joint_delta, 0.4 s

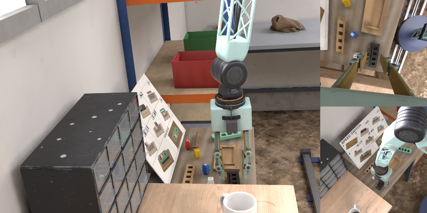R joints -27 41 129 1 11 111, 552 264 60, -1 0 -100, -100 -8 1, 56. Torso joints 160. Camera 501 1430 804, 20 -90 -39, -98 -18 -10

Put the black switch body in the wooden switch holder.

R500508499501493499500
